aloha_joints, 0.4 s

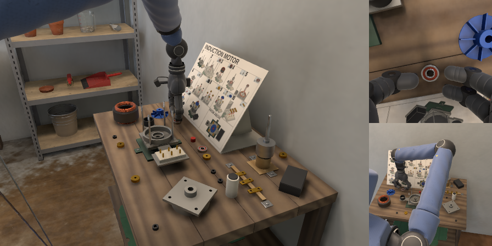R joints 111 6 -121 91 -61 20 95, 776 94 30, -1 -1 -100, 18 98 -1, 35, tips 0 -29 159, 15 29 160, -15 29 160. Torso joints 624. Base. Camera 481 -882 542, 28 84 -47, 95 -31 0
[1.930, 0.102, -2.113, 1.594, -1.067, 0.347, 1.664, 0.23, 0.000, -0.029, 0.159, 0.015, 0.029, 0.160, -0.015, 0.029, 0.160, 0.624, 0.000, 0.000, 0.000]

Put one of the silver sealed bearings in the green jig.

[1.910, 0.096, -2.130, 1.591, -1.046, 0.327, 1.668, 0.16, 0.000, -0.025, 0.159, 0.015, 0.021, 0.160, -0.015, 0.021, 0.160, 0.625, 0.000, 0.000, 0.000]
